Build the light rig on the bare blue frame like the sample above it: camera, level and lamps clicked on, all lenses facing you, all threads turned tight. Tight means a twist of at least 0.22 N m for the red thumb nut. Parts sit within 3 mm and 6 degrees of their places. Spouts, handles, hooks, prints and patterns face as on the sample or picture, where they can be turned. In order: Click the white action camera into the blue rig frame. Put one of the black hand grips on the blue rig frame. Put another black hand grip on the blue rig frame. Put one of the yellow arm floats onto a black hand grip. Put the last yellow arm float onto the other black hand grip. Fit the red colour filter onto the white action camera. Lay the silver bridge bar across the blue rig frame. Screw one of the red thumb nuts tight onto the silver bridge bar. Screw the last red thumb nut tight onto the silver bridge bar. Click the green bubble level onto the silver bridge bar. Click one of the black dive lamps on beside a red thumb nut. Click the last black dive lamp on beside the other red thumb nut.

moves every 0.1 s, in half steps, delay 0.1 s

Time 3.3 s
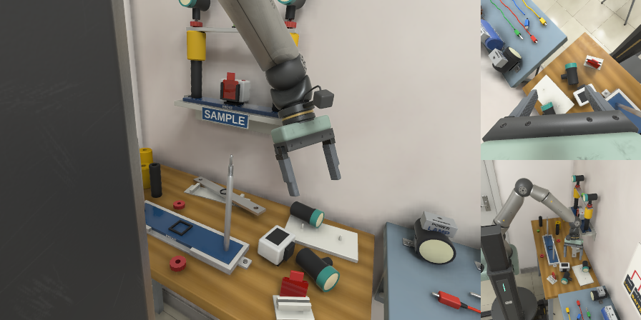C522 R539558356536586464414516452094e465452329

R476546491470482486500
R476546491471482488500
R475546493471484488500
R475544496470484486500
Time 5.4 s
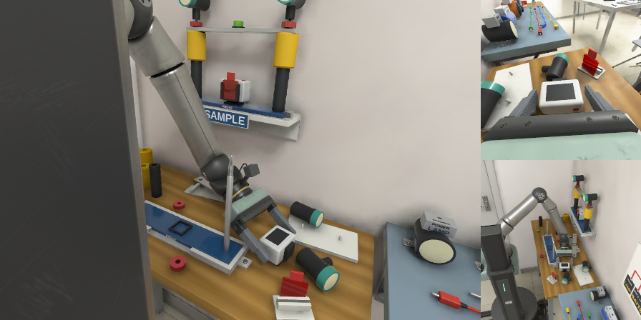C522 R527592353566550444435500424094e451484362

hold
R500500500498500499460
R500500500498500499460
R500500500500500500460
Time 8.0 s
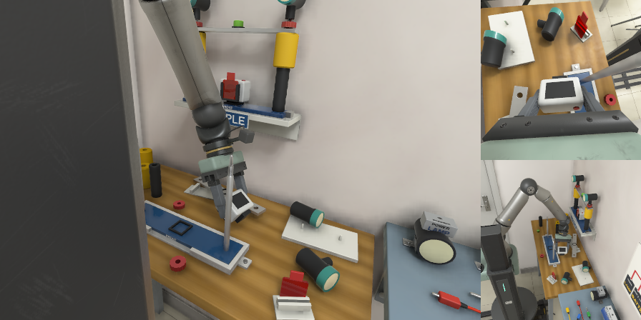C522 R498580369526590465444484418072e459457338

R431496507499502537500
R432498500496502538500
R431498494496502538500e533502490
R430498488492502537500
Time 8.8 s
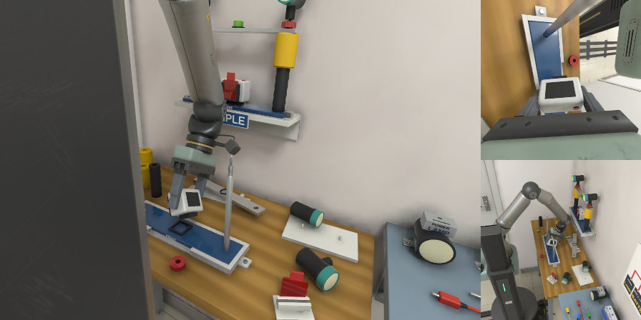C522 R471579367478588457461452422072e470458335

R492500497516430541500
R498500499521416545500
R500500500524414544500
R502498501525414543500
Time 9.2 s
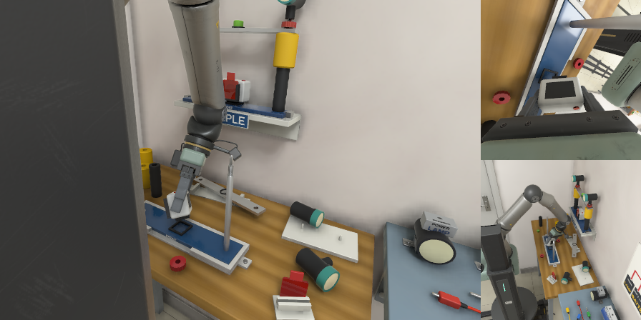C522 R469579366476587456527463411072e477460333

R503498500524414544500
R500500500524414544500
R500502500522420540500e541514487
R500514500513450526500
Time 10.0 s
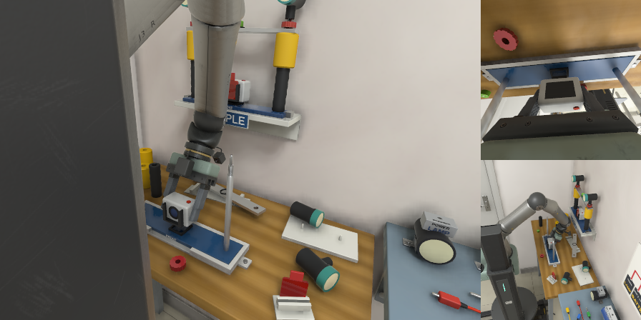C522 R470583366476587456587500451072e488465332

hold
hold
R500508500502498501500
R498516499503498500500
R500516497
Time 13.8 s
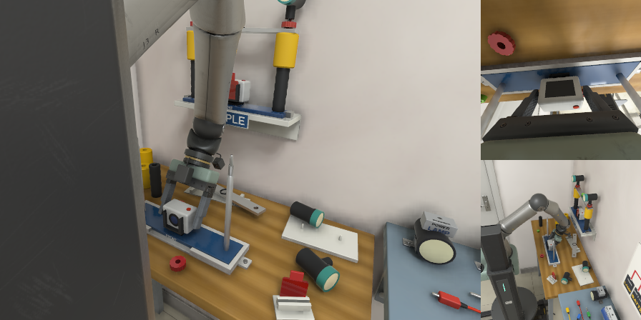C522 R470586366476587456588500452088e488466333

R502454507
R504446508
R505450507
R503464505
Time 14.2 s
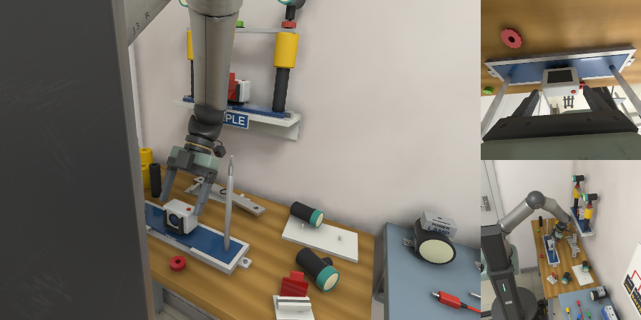C522 R470576368476587457588500452088e485461328

R502482501
R500494500
hold
hold
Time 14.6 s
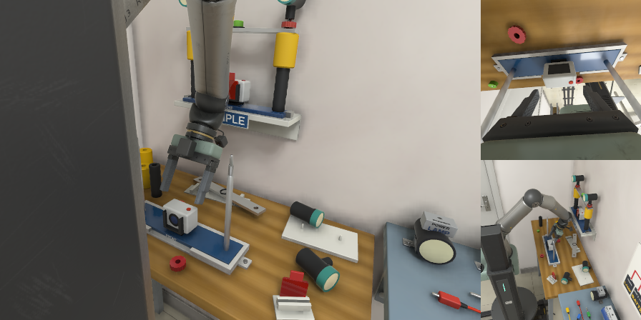C522 R471572368476587456588500452088e484460327

hold
R502500504 B500501500
R504500508 B500503500
R505502509 B500506500
R507502513 B500508500
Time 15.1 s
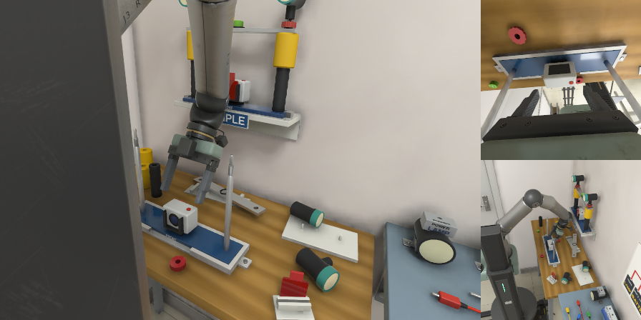C522 R471572368476587456588500452088e484461327

R509500517 B500509500
R511500519 B500511500
R512500520 B500513500
R514500524 B501514500
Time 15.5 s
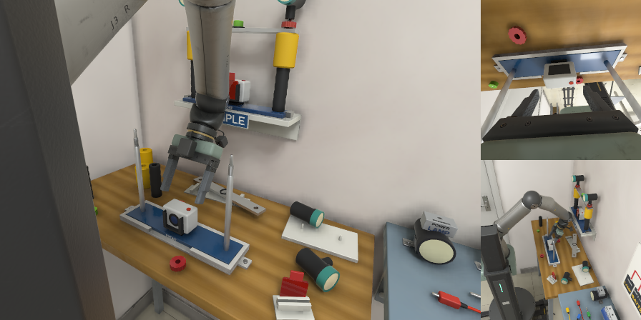C522 R471572368476587456588500452088e483463325

R515500527 B501514500
R513500526 B500515500
R516500525 B500515500
R512500527 B500515501
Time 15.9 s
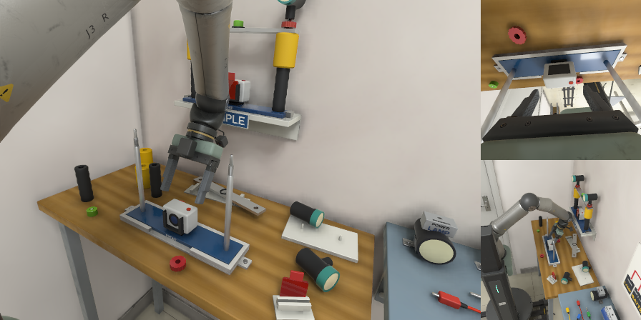C522 R471572368476587456588500452088e481466322

R513502526 B500515501
R513500523 B500514500
R513500523 B500512500
R511502521 B500511500
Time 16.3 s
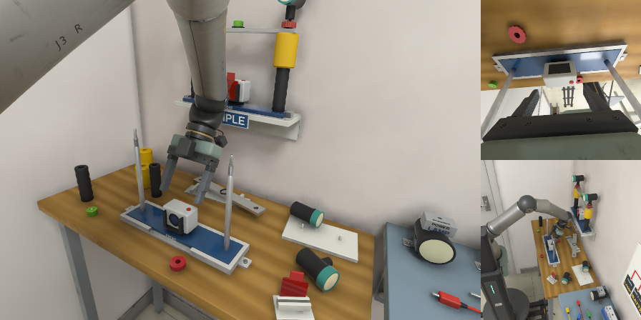C522 R471572368476587456588500452088e479470320

R508500516 B500509500
R507500511 B500507500
R505500509 B500505500
R503500505 B500503500
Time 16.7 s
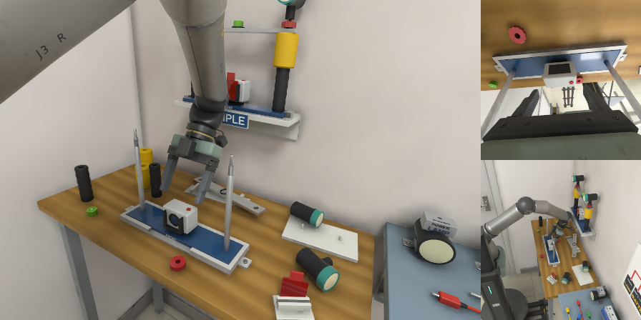C522 R471572368476587456588500452088e478472319

hold
hold
hold
R500500500492532484500
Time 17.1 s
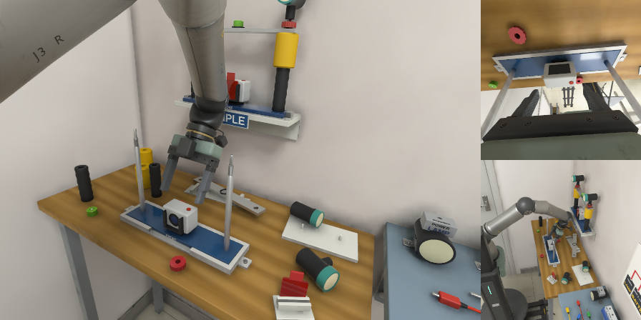C522 R471572368476587456588500452088e478472319

R500500500482564468500
R499500502478574463500
R500500500480576461500
R500500500481574462500
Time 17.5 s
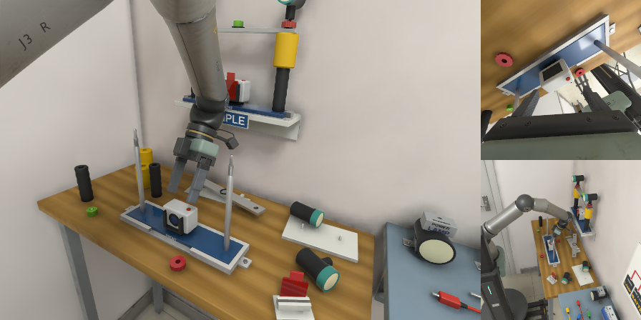C522 R471572368476587456547471417088e472470321

R499500502483570466466
R493500512492550481500
R483500525506528499500
R476500534514524508500
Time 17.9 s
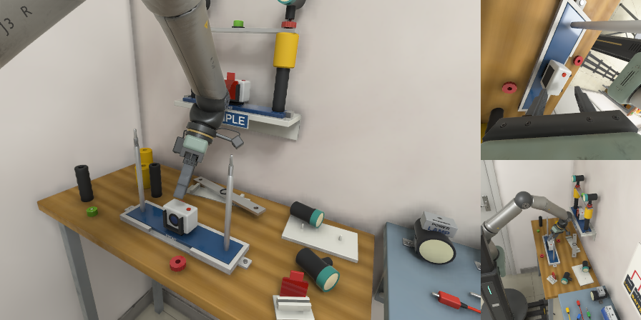C522 R469572371472588461508462408054e468468322

R472500542519528512500
R468500546520528513500
R468498546519528512500
R471498546519528512500
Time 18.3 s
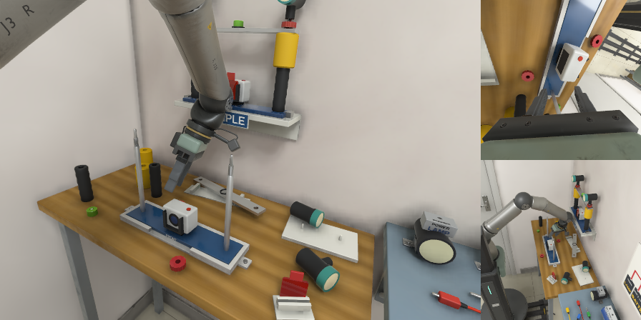C522 R462572381458589481490475404054e471468320

R471498546520528513500
R471498546520530513500
R471496546520530513500
R473496547519528512500
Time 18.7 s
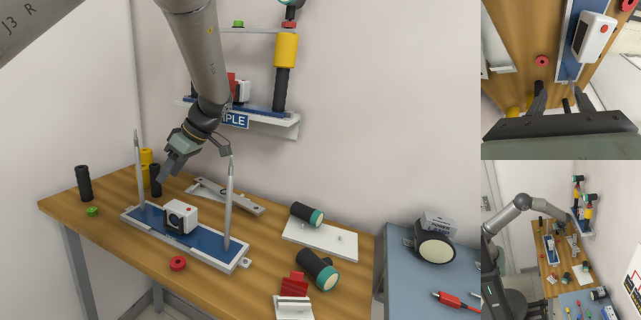C522 R456572392448585505470488405054e474467317

R473496547519528512500
R473496547520530513500
R475496544520530513500
R480496538517524511500
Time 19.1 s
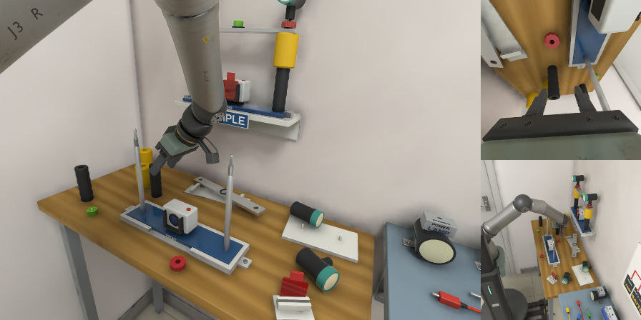C522 R450571402444577530450497413054e477468315

R484498530512518507500
R492498517506510505500
hold
hold
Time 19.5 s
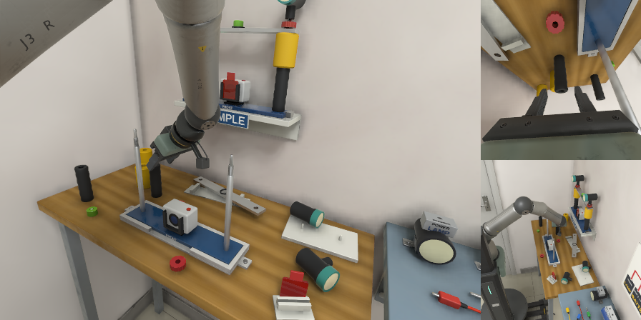C522 R448570406444573539443500418054e479469315

hold
hold
R489518507
R480536512
R478542515
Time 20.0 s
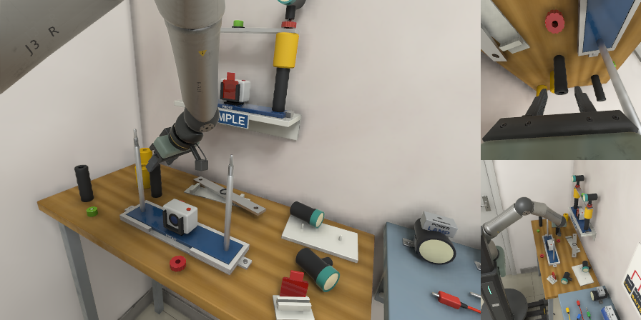C522 R446574408444573539443500418054e480472317

R479540514503500500500
R480538512
R484530510
R491516505
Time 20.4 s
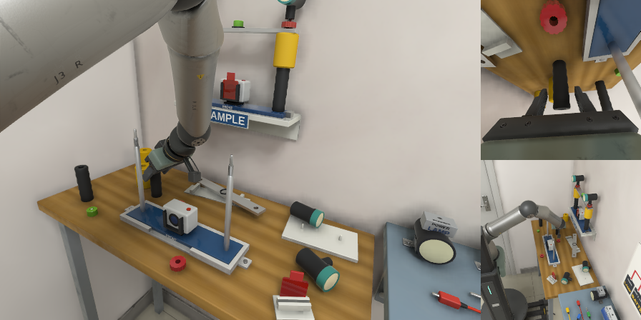C522 R442582411444573539443501418054e481478322

hold
R500500500
R499500502500500500460
R500500500500500500460
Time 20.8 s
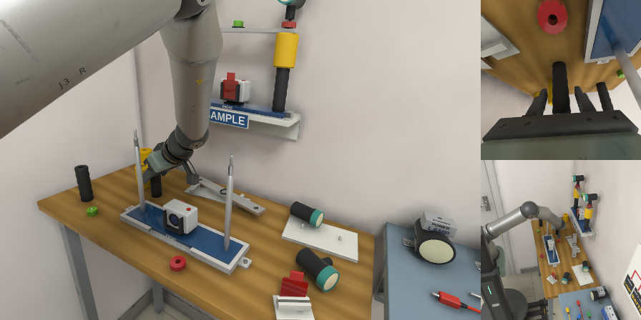C522 R441583411444573539443501418036e481478322

R500500500500500500464
hold
hold
hold
R500480500
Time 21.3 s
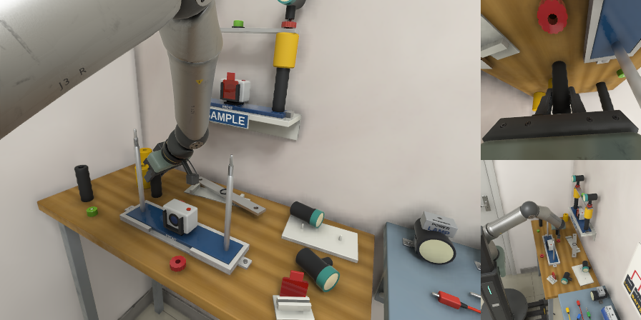C522 R441583411444573539443501418030e481478322

R502458501498502499500
R507446498497506498500
R511442496498512496500
R520436490498520493500
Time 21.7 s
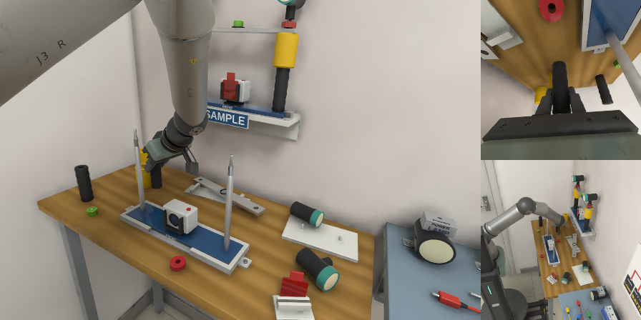C522 R442572410447574541439501421030e476469318

R527434485497528490500
R531434484497532490500
R534434483496534492500
R531434484496534492500
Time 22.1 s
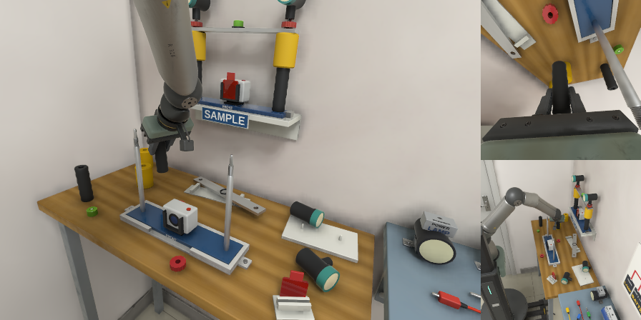C522 R449557407463578550422504438030e465455307

R528434481498534493500
R525436479497534495500
R519436476498532496500
R507438475500532497500
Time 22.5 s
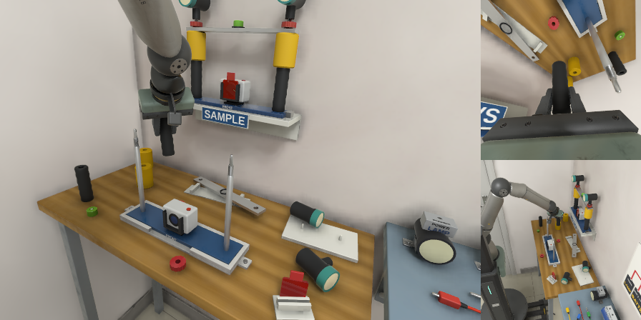C522 R454543402481581556409506459030e451444296

R499440472500532500500
R488446470503530502500
R482448468505530504500
R476450466506530505500
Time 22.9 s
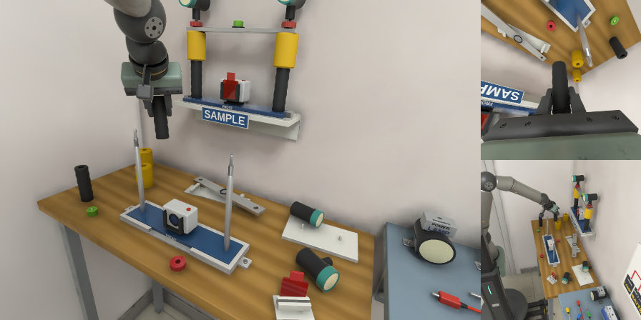C522 R452530395494579561402506483030e439438283

R469452465508530506500
R468456467508528506500
R469462468508526506500
R476486476506520505500
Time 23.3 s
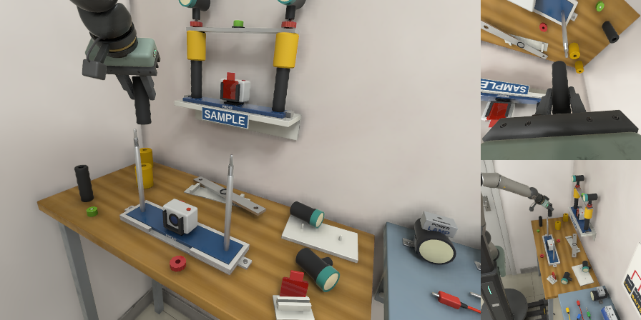C522 R445520388504575566400502504030e432436269

R486506486505512504500
R494510495503504502500
hold
hold
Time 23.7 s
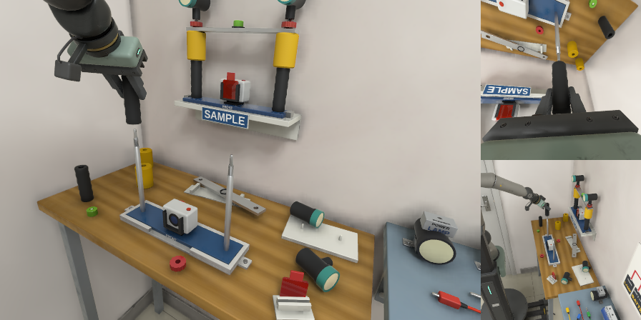C522 R444521386506573568400500509030e432435267

hold
hold
R500512500
R499526502501500498500
R499536502
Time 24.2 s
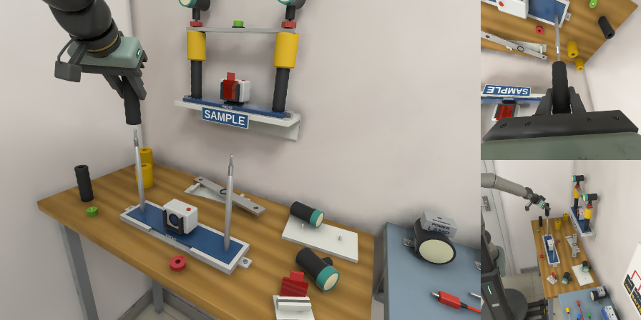C522 R444523386506573568400500509030e432436268

R500538500
R500536500
R500538500
R500540500
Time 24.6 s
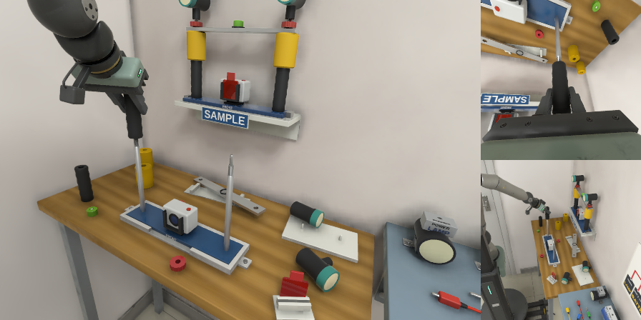C522 R443532386507573568400500509030e433436274

R501546498
R500562500
R500578500
R500588500e486520573
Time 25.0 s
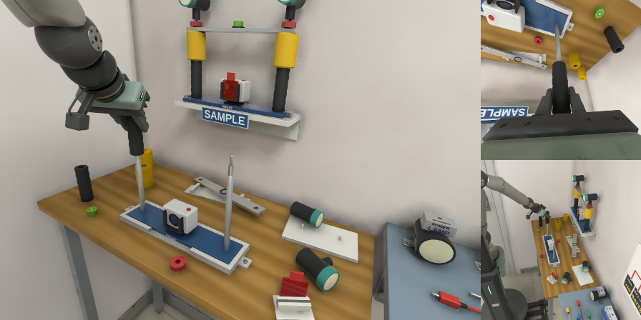C522 R443544386507573568400500509030e433438284

R500590500
R500592500
R501590498
R500582500
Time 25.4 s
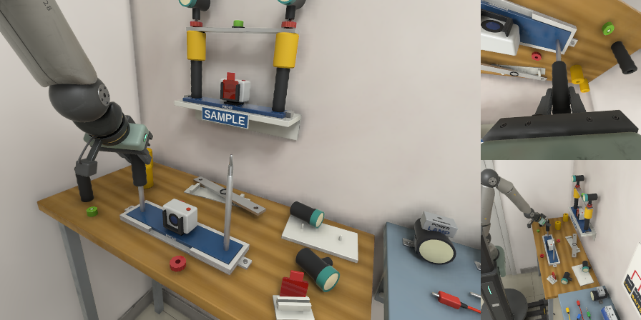C522 R444565386507573568400500509030e430445303

R500568500
R500548500
R500530500
R500514497
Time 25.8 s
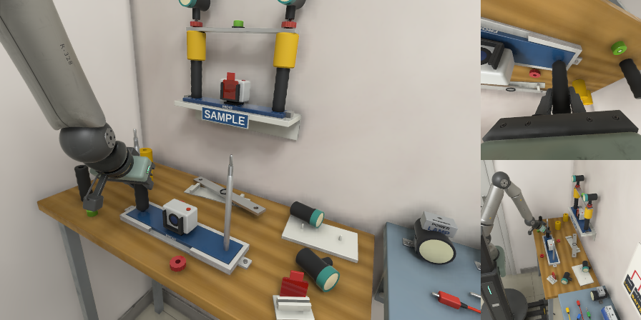C522 R443578386507573568400500509030e429452314

R500504500
hold
hold
R500502500500500500518
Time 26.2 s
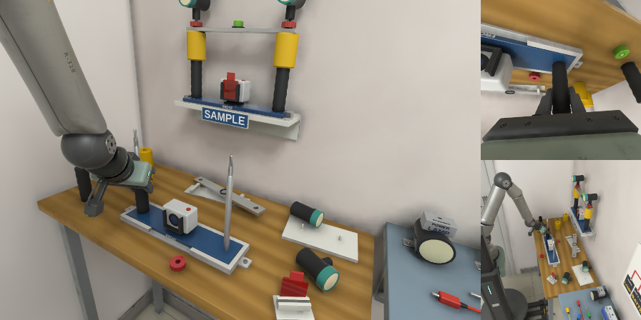C522 R443579386507573568400500509030e429452314

hold
hold
hold
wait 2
R498478486
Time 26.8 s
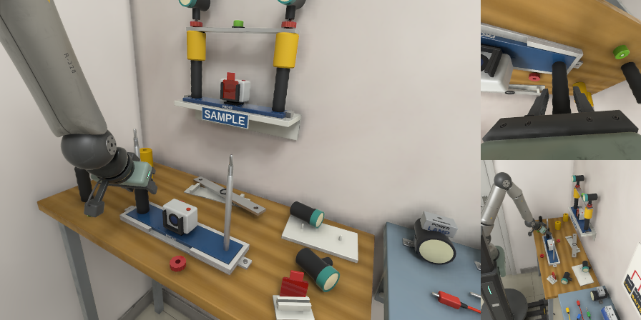C522 R443579386507573568400500509048e429452314

R494456472
R478444463
R459446465500498500506
R429468480500496500500
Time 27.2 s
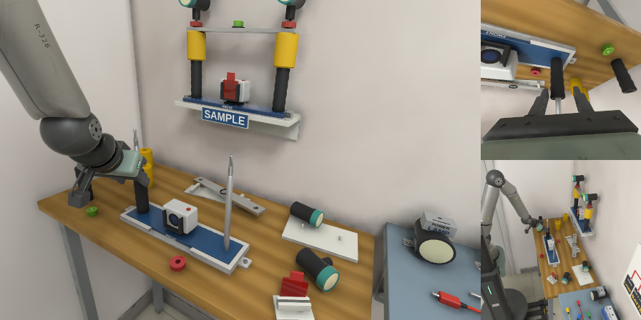C522 R438568379506573568400500509055e427444300

R402494502499494502500
R395508524499494502500
R397510536500496500500
R402510547500496500500
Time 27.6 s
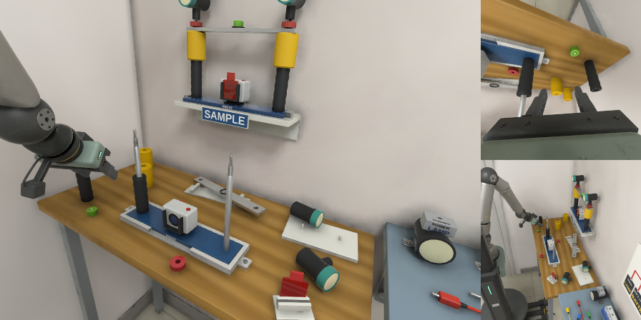C522 R416568383503573568400500505054e415446300

R408510552
R426508546
R443506534500498500500
R471502518
